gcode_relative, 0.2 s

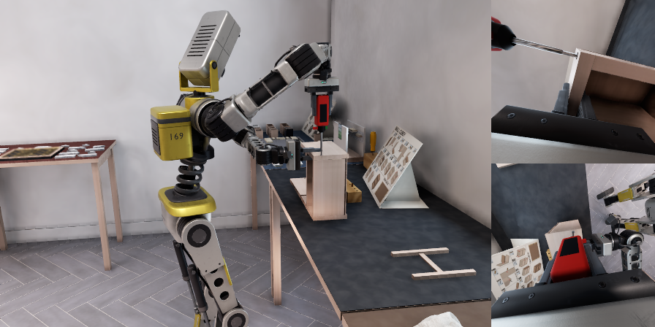R 444 -139 1209, 1 0 -100, -97 23 -1, 42. L 468 -83 1044, 95 -30 0, 0 0 -100, 16. Base. Camera -363 -1479 1432, 35 90 -25, 93 -36 -3

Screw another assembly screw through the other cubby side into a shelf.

T1 G91 G1 X-0.4 Y-0.2 Z-0.7 A0.0 B0.0 C0.0 S32.0
T2 G91 G1 X0.0 Y0.0 Z0.0 A0.0 B0.0 C0.0 S0.0
